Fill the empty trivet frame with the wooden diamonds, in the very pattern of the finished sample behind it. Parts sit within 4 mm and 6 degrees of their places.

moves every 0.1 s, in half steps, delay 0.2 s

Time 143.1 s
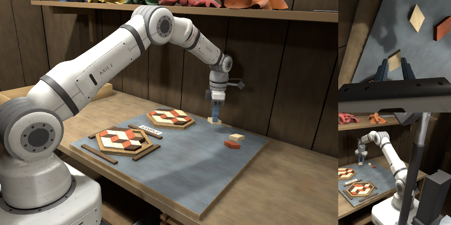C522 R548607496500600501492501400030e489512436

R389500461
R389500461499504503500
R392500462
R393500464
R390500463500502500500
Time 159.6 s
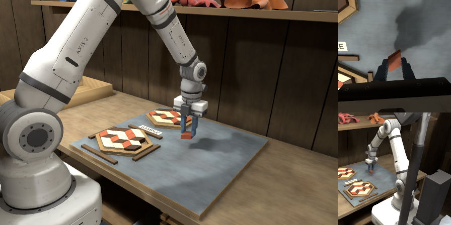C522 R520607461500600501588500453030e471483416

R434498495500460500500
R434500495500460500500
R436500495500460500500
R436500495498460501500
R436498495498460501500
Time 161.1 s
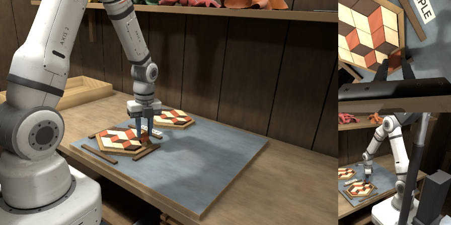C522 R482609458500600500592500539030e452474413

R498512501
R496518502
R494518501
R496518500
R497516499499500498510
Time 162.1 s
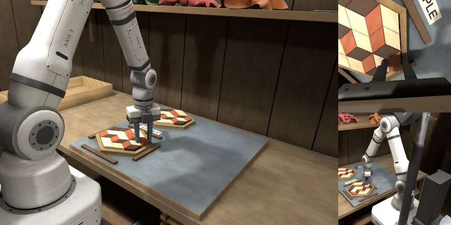C522 R481614458500600500592500539037e454476417

R499472498500502500540
R491470500500508500540
R481472502500516500540
R467464504500524500540
R453450504500532500540
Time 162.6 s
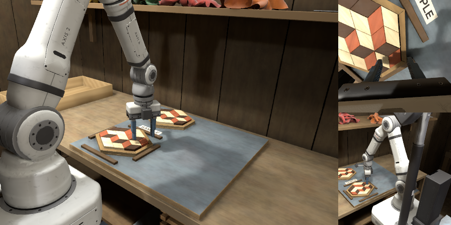C522 R481610458500600500593500537062e452474414

R441436505500536500500
R435430508500538500500
R438434509500536500500
R445442506501534502500
R458454504501528502500
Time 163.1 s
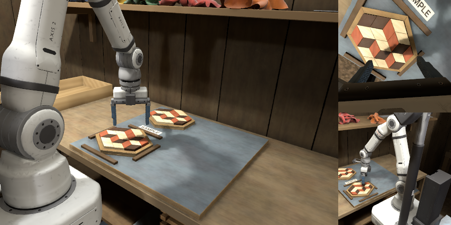C522 R468597460501600500600499510107e441468404

R470468503499522503500
R486484502498514501500
hold
hold
hold
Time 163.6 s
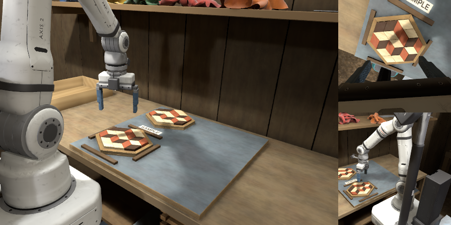C522 R459587461500600500599500488110e435465396

hold
hold
hold
hold
hold
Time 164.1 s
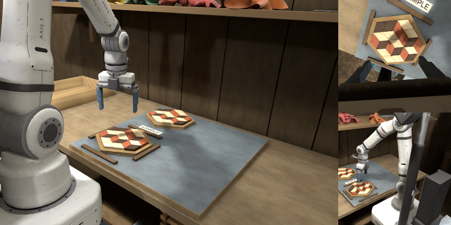C522 R459586461500600500599500487110e435465396

hold
hold
hold
hold
hold
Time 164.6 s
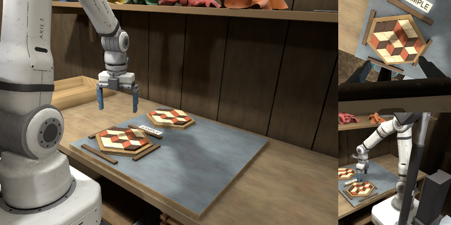C522 R459586461500600500599500487110e435465396

done
